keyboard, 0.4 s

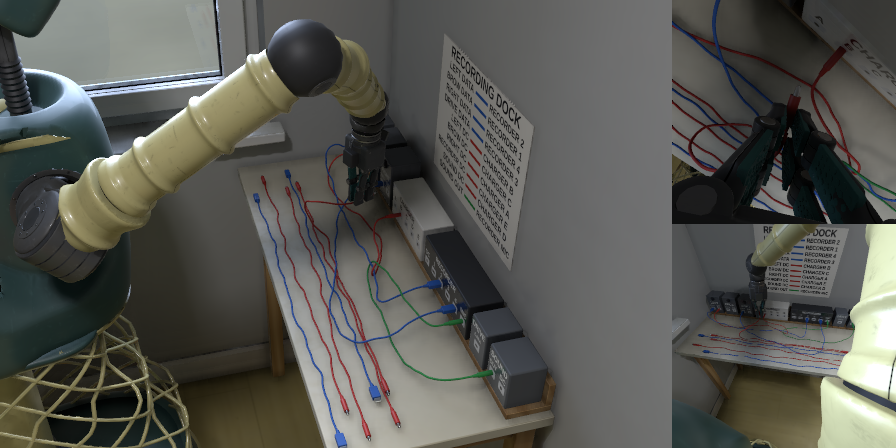R 57 1018 1527, -5 100 3, 60 6 -79, 9. Base. Camera 1904, 0 59 81, 100 0 0

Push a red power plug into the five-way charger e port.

> d38 f8 s78 k1 e15 l2 x8
